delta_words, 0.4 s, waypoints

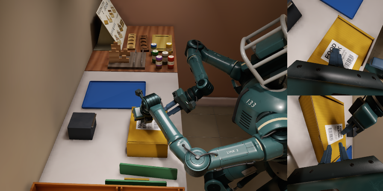R 100 874 1194, -79 61 -6, -60 -80 -7, 24. L -8 899 1169, -16 83 53, 96 0 29, 0. Base. Camera 1005, 0 55 84, 100 1 0

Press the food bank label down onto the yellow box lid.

R left 5 up 13 away 46 ccw 15 tipright 5 open 46 L right 25 down 11 near 1 tipaway 0 open 1 B500500500
